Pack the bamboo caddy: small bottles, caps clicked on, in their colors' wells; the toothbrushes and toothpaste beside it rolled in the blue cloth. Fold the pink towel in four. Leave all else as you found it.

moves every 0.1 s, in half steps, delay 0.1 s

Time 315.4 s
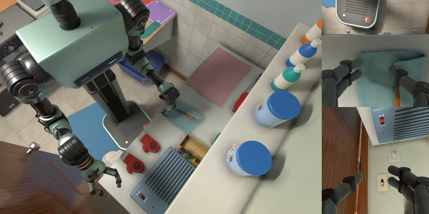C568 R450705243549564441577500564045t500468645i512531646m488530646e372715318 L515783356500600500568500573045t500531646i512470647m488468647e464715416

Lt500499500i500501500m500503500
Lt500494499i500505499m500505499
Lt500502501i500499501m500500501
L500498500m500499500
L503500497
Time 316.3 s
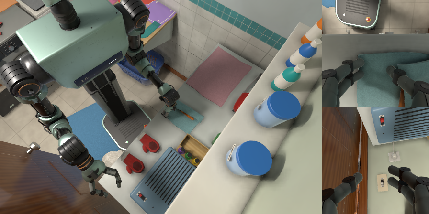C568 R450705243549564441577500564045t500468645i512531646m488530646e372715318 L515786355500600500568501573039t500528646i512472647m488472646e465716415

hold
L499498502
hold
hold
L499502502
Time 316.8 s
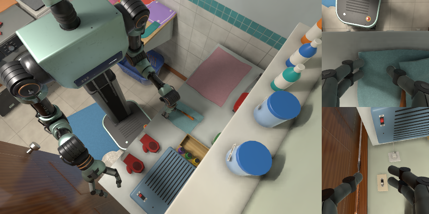C568 R450705243549564441577500564045t500468645i512531646m488530646e372715318 L515787354500600500568501574039t500529646i512472647m488472646e465716414

L499506502
L499508502
L499508504
L499506504
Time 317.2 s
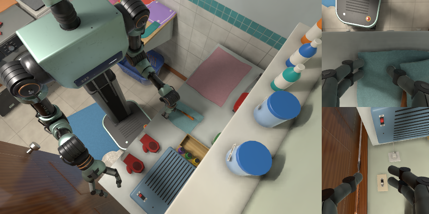C568 R450705243549564441577500564045t500468645i512531646m488530646e372715318 L515788354500600500568501573039t500529646i512472647m488472646e465716414

hold
L499498502t500501500
hold
hold
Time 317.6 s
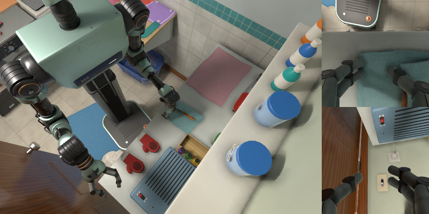C568 R450705243549564441577500564045t500468645i512531646m488530646e372715318 L515788354500600500568501574040t500529646i512472647m488472646e465716414

Li500501500
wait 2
L500500503
L500502503t500501500m500501501
L500504503t500498499i500502499m500502500
Lt500491498i500507499m500506499
L500502506t500483495i500513497m500512497
L502504507t500476492i500518495m500518495
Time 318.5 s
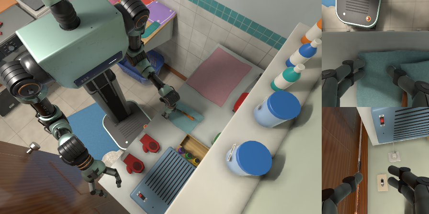C568 R450705243549564441577500564045t500468645i512531646m488530646e372715318 L515788354499600499568501574036t500527645i512474646m488473646e465716414

Lt500478491i500518494m500518494
L502502504t500487496i500512497m500513497
L502500504t500496500i500505500m500506499
L502500504t500501503i500501502m500503501
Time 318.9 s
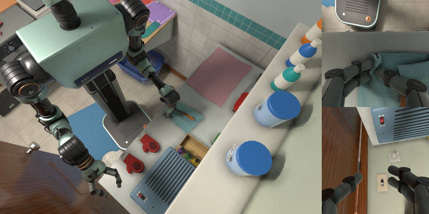C568 R450705243549564441577500564045t500468645i512531646m488530646e372715318 L516789355499600500568501574001t500507639i512490642m488487643e466716415

L502502504t500501502i500500501m500502501
L503504505t500502502i500499501m500501501
Li500500501
L502504507i500499501m500500501
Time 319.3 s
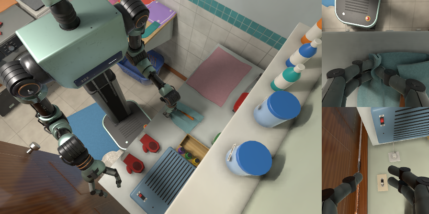C568 R449705243549564441577500564045t500468645i512531646m488530646e372715318 L516789355500600499568501574003t500509642i512490644m488488644e466716415

L502504507t500498500i500503500m500503500
L502504507t500492497i500507498m500508498
L502504507t500486494i500512496m500512496
L502504507t500485492i500513495m500513495
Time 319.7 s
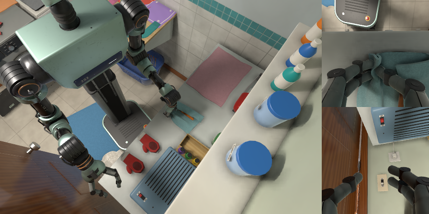C568 R450705242549564441577500564045t500468645i512531646m488530646e372715318 L517789356500600499568501574001t500508642i512490644m488489644e467716416

L502504507t500484492i500513495m500514495
L502504507i500514495
L502504507
L502504507501500498500t500484491i500514494m500514494
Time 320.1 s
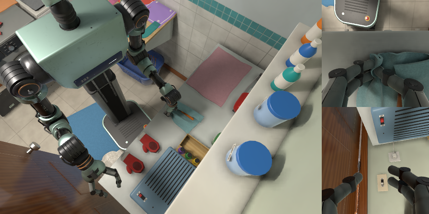C568 R450705242549564441577500564045t500468645i512531646m488530646e372715318 L517789356500600499568501574000t500507642i512492644m488491644e467716416

L502506507t500483491i500514494
Lm500515494
L500504506500500500500
hold
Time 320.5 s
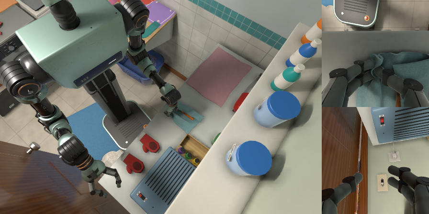C568 R449705243549564441577500564045t500468645i512531646m488530646e372715318 L517789356500600499568500574000t500507642i512492644m488491644e467716417

hold
L502496507i500515493
L504486508501498498500
L507476511t500482490
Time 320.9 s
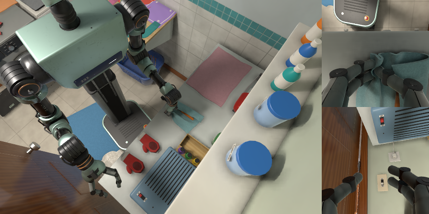C568 R450705243549564441577500564045t500468645i512531646m488530646e372715318 L518788357500600500568500574000t500507643i512492644m488491645e468716417

L508472512502496501500m500515493
L511474515502494501500
L514476517500490500500
L519480521500488500500
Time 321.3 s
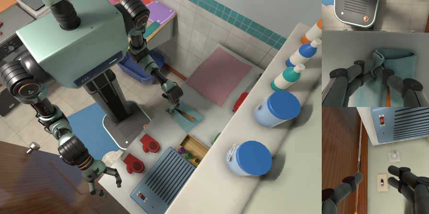C568 R450705243549564441577500564045t500468645i512531646m488530646e372715318 L520783359500600500565500576000t500507643i512492644m488491645e469715420

L522484524500488500500
L523490522500486500500
L522496524500486500500
L520498522500488500500
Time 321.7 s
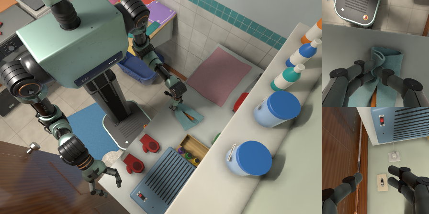C568 R450705243549564441577500564045t500468645i512531646m488530646e372715318 L525780364500600500557500582000t500507643i512492644m488491645e475714425

L519500521500488500500
L519502518500488500500
L516504516500490500500
L512504513500492500500
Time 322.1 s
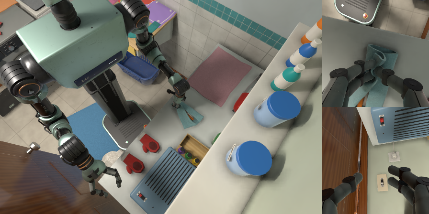C568 R450705243549564441577500564045t500468645i512531646m488530646e372715318 L529781368500600501549500587000t500507643i512493644m488491645e480713430

L508504509500494500500
L503502505
hold
hold
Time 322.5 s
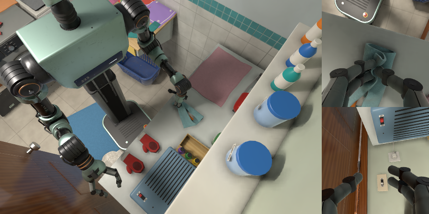C568 R450705243549564441577500564045t500468645i512531646m488530646e372715318 L531782370500600501546500589000t500507643i512493644m488491645e483712431

hold
L499504504
L499510507
L501508508t500489494i500509496m500510496
L505502509t500501500i500499500m500500499
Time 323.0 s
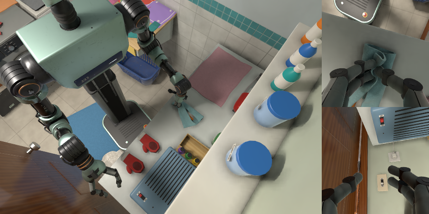C568 R450705243549564441577500564045t500468645i512531646m488530646e372715318 L531783370500600501546500589000t500507643i512493644m488491645e483712432

L507498511t500517503i500485502m500486502
L507496511t500511503i500491502m500492502
L505494509t500519503i500483502m500484502
Lt500510501i500490501m500490501
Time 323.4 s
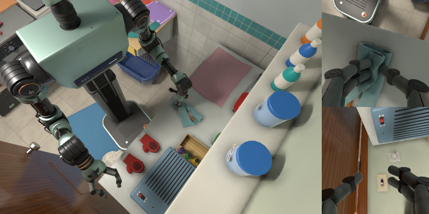C568 R450705243549564441577500564045t500468645i512531646m488530646e372715318 L533783372500600501546500589018t500518645i512483646m488482647e484711434

Lt500507500m500493500
hold
hold
hold
hold
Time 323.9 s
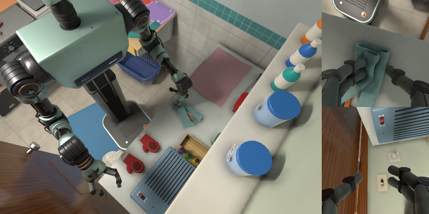C568 R450705243549564441577500564045t500468645i512531646m488530646e372715318 L533783372500600501546500589035t500527646i512475647m488475647e485711434

L499498502
L501482498498502499500
L504458495498504499500
L507452488498512499500
L511468478500522500500
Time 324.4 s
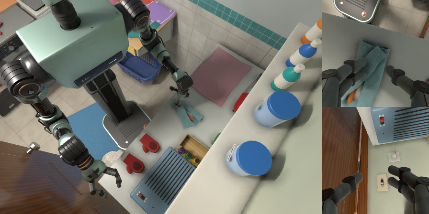C568 R450705243549564441577500564045t500468645i512531646m488530646e372715318 L534777372500600500548500587035t500527646i512475647m488474647e486710435

L514484468500528500500
L517492454500532500500
L518494447500536500500
L519494440500538500500
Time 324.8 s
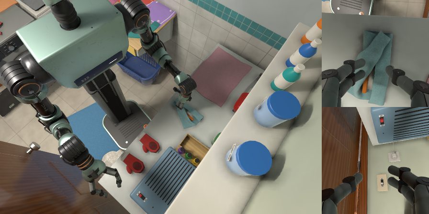C568 R450705243549564441577500564045t500468645i512531646m488530646e372715318 L537774363500600500566500575035t500527646i512475647m488474647e488712428

L520496439500536500500
L523498436500536500500
L524504434500536500500
L528516427498536499500
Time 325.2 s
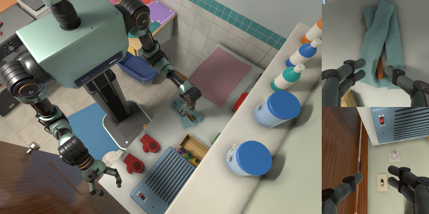C568 R450705243549564441577500564045t500468645i512531646m488530646e372715318 L542774350500600500584500554035t500527646i512474647m488474647e491715413

L527526434498532499500
L520534451500528500500
L513538472500522500500
L506542490498514499500
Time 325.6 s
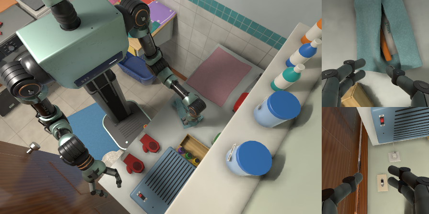C568 R450705242549564441577500564045t500468645i512531646m488530646e372715318 L547781337499600500594501533035t500527646i512474647m488474647e495713397

L503532500498508499500
L500514503
hold
hold
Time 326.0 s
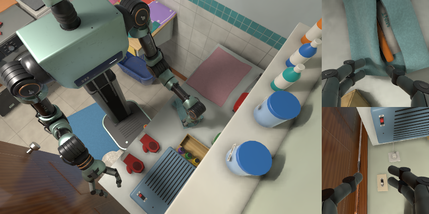C568 R450705243549564441577500564045t500468645i512531646m488530646e372715318 L548786336499600500596501528035t500527646i512474647m488474647e496712394

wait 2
L499500502
L499504502
L499506502
L497508500
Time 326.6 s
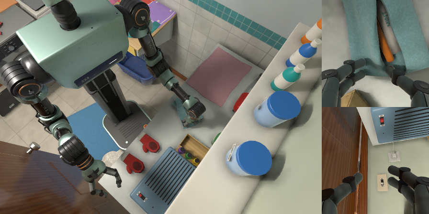C568 R450705243549564441577500564045t500468645i512531646m488530646e372715318 L548787336499600500596501528035t500527646i512474647m488474647e496712394

L497508500501500498500
L499506502
L499504502
L499498502
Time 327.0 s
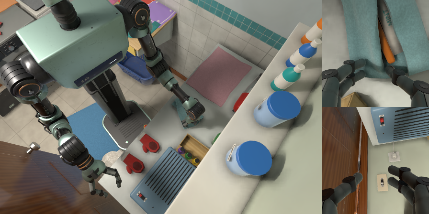C568 R450705243549564441577500564045t500468645i512531646m488530646e372715318 L548788336500600500596500528035t500527646i512475647m488475647e496712393

hold
hold
hold
hold
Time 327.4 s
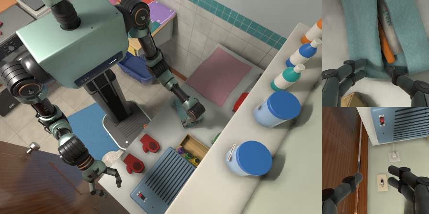C568 R450705243549564441577500564045t500468645i512531646m488530646e372715318 L548788336500600500596500528035t500527646i512475647m488475647e496712393

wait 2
L499500502
L499502502
L500504503t500493498i500505499m500505499
Lt500487496i500510497m500510497
L500502503t500483494i500513496m500513496
Lt500484494i500514496m500513496
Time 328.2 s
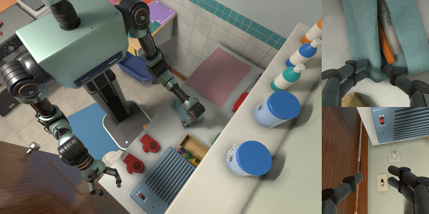C568 R450705243549564441577500564045t500468645i512531646m488530646e372715318 L548789336500600500596500528022t500519643i512480645m488480645e496712393

L502502501t500488496i500510497m500510497
Lt500496500i500505500m500504500
L500500503t500502503i500500502m500500502
L500502503t500504503i500498502m500499502
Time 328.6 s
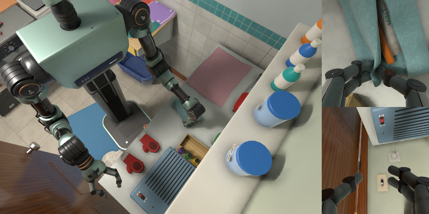C568 R450705243549564441577500564045t500468645i512531646m488530646e372715318 L549789336500600500596500528002t500508640i512489643m488489643e496712393

Lt500504503i500498502m500498502
L497504503t500504503
Lt500504502i500498502
Li500497502m500498502
Lt500505502i500496502m500496502
L500504503t500506502i500494502m500494502
Lt500507502i500493502m500493502
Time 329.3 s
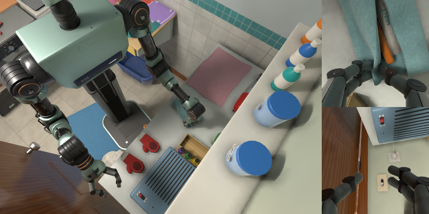C568 R450705243549564441577500564045t500468645i512531646m488530646e372715318 L549789336500600500596500528007t500513643i512489645m488488645e496712393

Lt500507502i500493502m500493502
Lt500507502i500493502m500493502
Lt500504502i500495502m500495502
L497504503i500495502
Lt500498499i500501500m500500501
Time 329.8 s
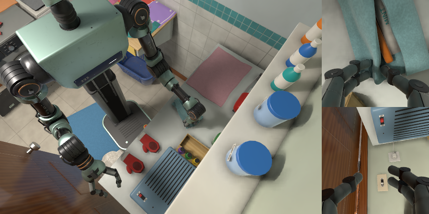C568 R450705243549564441577500564045t500468645i512531646m488530646e372715318 L549789336500600500596500528017t500518645i512484646m488484646e497712393

L499506504t500489496i500508498m500508498
L499504504t500481492i500515495m500514495
Lt500480491i500516494m500516494
Lt500484492i500514494m500513494
L500502503t500486493i500512495m500512495
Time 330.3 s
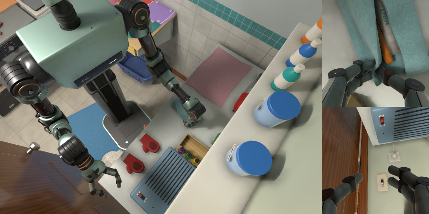C568 R450705243549564441577500564045t500468645i512531646m488530646e372715318 L549789336500600500596500528000t500508642i512491644m488490644e497712393

Lt500488494i500511496m500511496
L500502503t500489495i500510496m500510497
L502504504t500487494i500512496m500512496
Lt500484492i500514494m500513494
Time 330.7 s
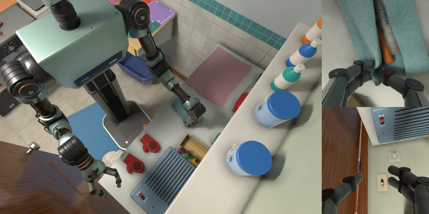C568 R450705243549564441577500564045t500468645i512531646m488530646e372715318 L549789336500600500596500528000t500508642i512491644m488491644e497712393

Lm500514494
L502504504t500483491i500515493
L503504505
Lm500515494
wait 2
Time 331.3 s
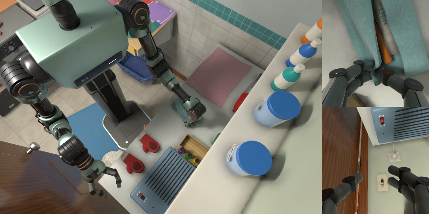C568 R450705243549564441577500564045t500468645i512531646m488530646e372715318 L550789336500600500596500528000t500507642i512492644m488491644e497712393

L505488507500492500500
L511474512500484500500
L515468513500480500500
L514472514500476500500
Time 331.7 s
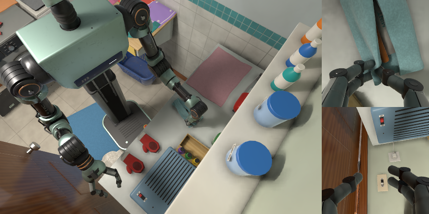C568 R450705242549564441577500564045t500468645i512531646m488530646e372715318 L551786337500600500594500535000t500507642i512492644m488491645e498712394

L514478514500472500500
L516484516500470500500
L518490515500470500500
L518494515500470500500
